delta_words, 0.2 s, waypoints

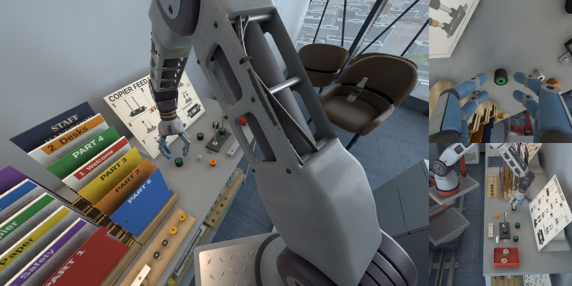R -157 509 420, 6 95 -30, 98 0 22, 46, tips 18 -31 147, 18 31 147, -18 31 146, -18 -31 146. Head -9 47. Camera 574, 0 73 68, 100 0 0

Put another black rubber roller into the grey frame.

R down 9 away 1 tipaway 0 close 1t500501500i500500500m500500500r500500500 E499500
